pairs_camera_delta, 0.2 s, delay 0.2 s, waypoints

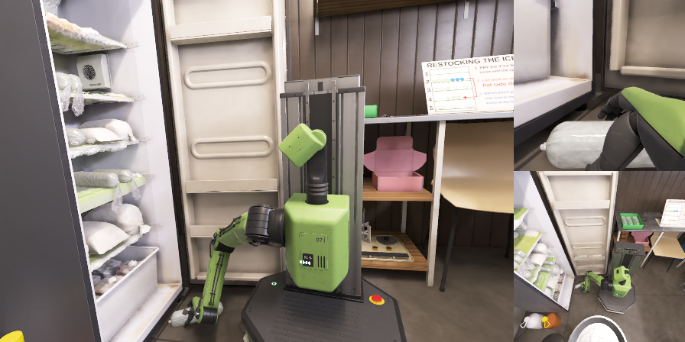R -309 646 1226, -55 73 41, 1 -48 88, 81, tips 15 -1 125, 21 94 125, 4 95 125, -12 95 122. Base. Camera 882, -5 -98 -19

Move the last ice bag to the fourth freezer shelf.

position x=+21 y=-3 z=+7 rotation rx=+0.0 ry=-0.3 rz=+0.8 grip=+1 thumb thumb_x=+0 thumb_y=-1 thumb_z=+0 index index_x=+0 index_y=+0 index_z=+0 middle middle_x=+0 middle_y=+0 middle_z=+0 ring ring_x=+0 ring_y=+0 ring_z=+0 | base forward=+0 left=+0 turn_left=+0.0
